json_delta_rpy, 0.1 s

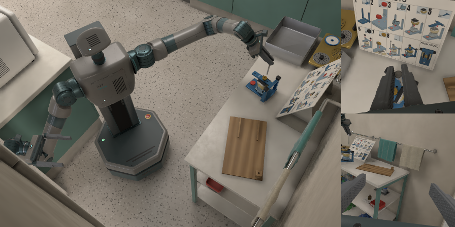R 392 -350 298, 56 82 -8, 83 -56 3, 128. L 494 778 310, 45 48 -75, 73 -68 0, 14. Base. Camera 1214 -120 1551, -49 20 -85, 49 87 -8

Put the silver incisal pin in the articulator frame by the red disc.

{"left": {"position": {"x": -19.6, "y": 1.6, "z": -11.5}, "rotation": {"roll": 0.2, "pitch": -0.2, "yaw": 0.7}, "grip": 0.00}}
